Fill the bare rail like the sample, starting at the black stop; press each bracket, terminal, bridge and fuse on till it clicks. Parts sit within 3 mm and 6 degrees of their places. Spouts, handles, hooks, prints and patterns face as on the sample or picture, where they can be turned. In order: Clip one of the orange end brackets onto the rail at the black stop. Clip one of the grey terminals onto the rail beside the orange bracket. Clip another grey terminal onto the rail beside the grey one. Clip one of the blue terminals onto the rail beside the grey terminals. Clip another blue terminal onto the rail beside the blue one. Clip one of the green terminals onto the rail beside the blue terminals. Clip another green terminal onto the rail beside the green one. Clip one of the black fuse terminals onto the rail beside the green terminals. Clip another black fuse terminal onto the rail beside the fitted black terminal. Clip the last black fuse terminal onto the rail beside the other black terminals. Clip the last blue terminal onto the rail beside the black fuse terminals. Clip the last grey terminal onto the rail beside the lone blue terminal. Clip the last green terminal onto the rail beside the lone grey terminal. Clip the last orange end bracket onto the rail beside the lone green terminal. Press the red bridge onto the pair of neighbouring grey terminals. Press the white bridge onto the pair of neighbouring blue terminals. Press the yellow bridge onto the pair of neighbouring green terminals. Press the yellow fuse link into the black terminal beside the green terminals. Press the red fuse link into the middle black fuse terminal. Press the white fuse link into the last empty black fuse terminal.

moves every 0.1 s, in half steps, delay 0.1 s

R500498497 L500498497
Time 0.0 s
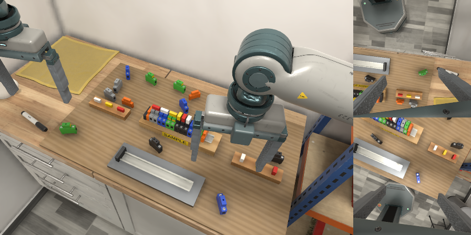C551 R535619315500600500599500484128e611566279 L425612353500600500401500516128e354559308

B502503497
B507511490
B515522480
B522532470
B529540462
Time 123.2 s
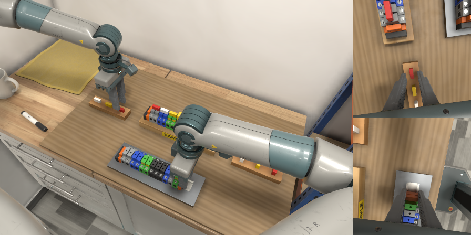C551 R517672329500600501458501409029e590594287 L458670400499600500458500409028e376580401

hold
hold
hold
hold
hold
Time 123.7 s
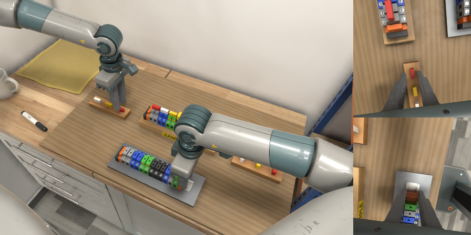C551 R517672329500600500458500409029e590595287 L458670400499600500458500409028e376580401

R501496498
hold
R501494498
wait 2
R501498498500500497513 L497512498
L497526498500502500500
L497536498
R500496497 L498534499
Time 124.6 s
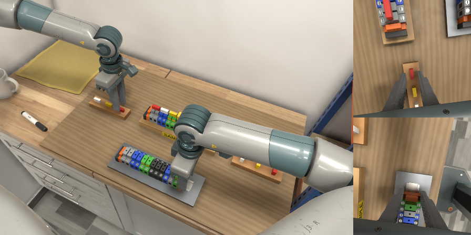C551 R517672329500600500458500409042e590594287 L458672400499600500458500409028e376581401

R500484497 L498524499
R500470497 L498512499500500500472
R503452500
R515442504500500500497
R549450512
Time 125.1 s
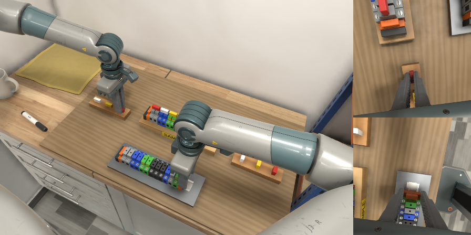C551 R517668329501600500458501409042e590592287 L458677400499600500458499409009e377584401

R589468522 L500496497
R621490529e536492419 L500484497
R636500532e531498423 L502468494
R639506535e526500429 L509446474
R639508535 L515436446e517466498
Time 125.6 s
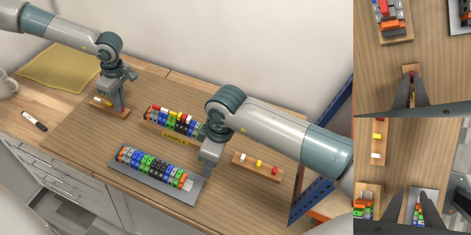C551 R536662334500600500458500409039e595587274 L458674400499600500458500409009e376583401

R639508535 L527434408
R636506535 L537436378
R626514529 L542446358
R608520526 L544452352
R576522519 L545452351498498499500e603458490
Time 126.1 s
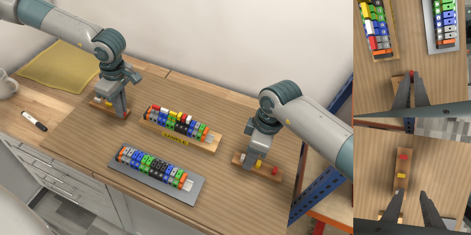C551 R566664342500600500458499409039e599588264 L464661380499600501458500409009e384575401

R543522512 L542458354
R518516506 L533482377
R504508501 L521512406
L508534446
L500540477
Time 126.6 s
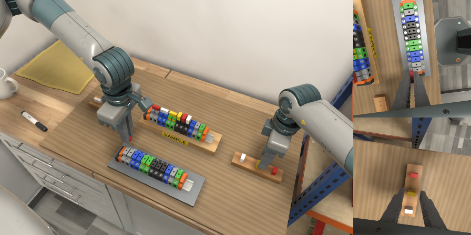C551 R577668345500600500458500409039e599591263 L473656352499600501458501409009e406568399

L496528495
L496514499500500500500
hold
hold
hold
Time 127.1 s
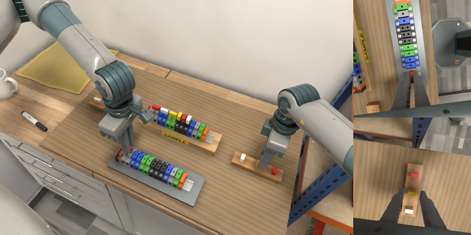C551 R577668345501600500458500409039e599591263 L473661349499600500458500409009e409572399

hold
L496498502
R494498501 L493498502
hold
hold
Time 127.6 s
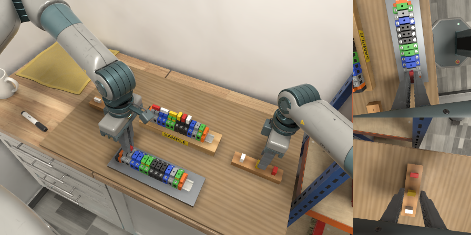C551 R577668345501600500458500409039e599591263 L473661349499600500458500409009e408572399

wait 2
L498500499
R498496499 L498504499
L498508499
L498512499
L497512498
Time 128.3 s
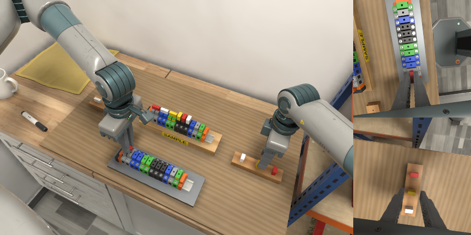C551 R577668345501600500458500409039e599591263 L473662349499600500458500409009e408572399

L496514499
L496512499
L498514499
L498512499
L498512499
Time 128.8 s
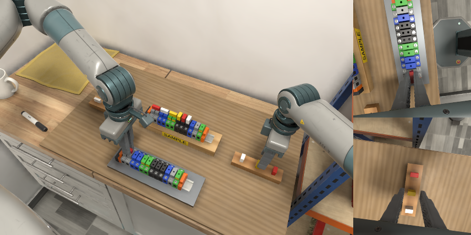C551 R577668345501600500458500409039e599591263 L473665349499600500458500409009e409575399

L498514499
L498518499e502506501
L498522499e506510499
L500500500e500502500
Le499512502
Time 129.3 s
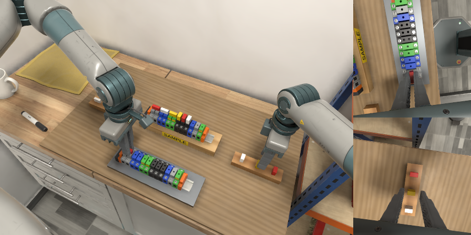C551 R577668345501600500458500409039e599591263 L473666349499600501458500409009e409575399

hold
hold
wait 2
L498498499
L498496499
hold
